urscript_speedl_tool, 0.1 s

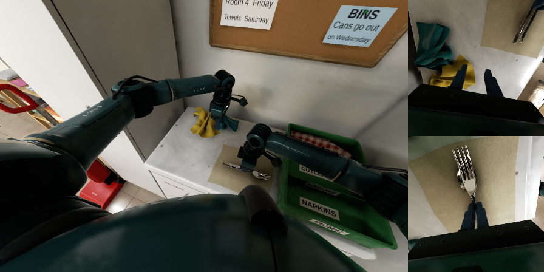R 175 541 291, 1 100 0, -41 1 -91, 7. L 71 457 472, 1 100 -1, -42 0 -91, 40. Base. Camera 581, 0 75 66, 100 0 0

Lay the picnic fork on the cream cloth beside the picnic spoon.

speedl(in_tool([-0.001, 0.001, 0.013, 0.00, 0.00, 0.00]), a=5) # right
rq_move(254) # right
speedl(in_tool([0.000, 0.000, 0.000, 0.00, 0.00, 0.00]), a=5) # left
rq_move(163) # left
set_base([0.000, 0.000, 0.00])
